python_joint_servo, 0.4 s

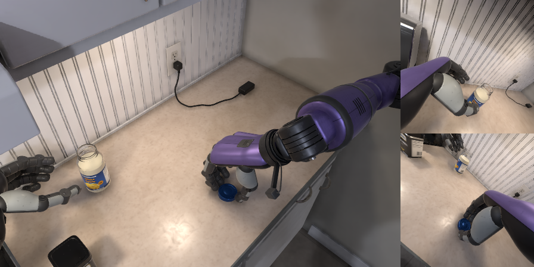R joints 77 38 -79 125 -136 88 -106, 670 -126 27, 1 0 -100, 99 17 1, 52, tips 27 42 217, 36 122 219, 7 119 220, -22 117 213, -48 120 191. L joints 60 41 -49 76 99 -38 34, 985 228 131, 3 -90 -44, -100 -4 0, 103, tips 26 -17 217, 37 -146 219, 7 -146 219, -22 -148 213, -48 -151 191. Torso joints 467. Camera 345 339 851, 48 -50 -72, -72 -70 1
right.servo_j([1.343, 0.659, -1.383, 2.184, -2.379, 1.529, -1.853])
right.gripper.move(0.052)
right.move_thumb(0.027, 0.042, 0.217)
right.move_index(0.036, 0.122, 0.219)
right.move_middle(0.007, 0.119, 0.220)
right.move_ring(-0.022, 0.117, 0.213)
right.move_little(-0.048, 0.120, 0.191)
left.servo_j([1.043, 0.709, -0.855, 1.331, 1.728, -0.671, 0.589])
left.gripper.move(0.103)
left.move_thumb(0.026, -0.017, 0.217)
left.move_index(0.037, -0.146, 0.219)
left.move_middle(0.007, -0.146, 0.219)
left.move_ring(-0.022, -0.148, 0.213)
left.move_little(-0.048, -0.151, 0.191)
torso.move(0.467)

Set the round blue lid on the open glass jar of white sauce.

right.servo_j([1.343, 0.659, -1.382, 2.183, -2.377, 1.528, -1.854])
right.gripper.move(0.038)
right.move_thumb(0.027, 0.048, 0.216)
right.move_index(0.036, 0.120, 0.218)
right.move_middle(0.007, 0.114, 0.217)
left.servo_j([1.039, 0.676, -0.872, 1.327, 1.690, -0.644, 0.613])
left.move_index(0.037, -0.147, 0.220)
left.move_middle(0.007, -0.147, 0.219)
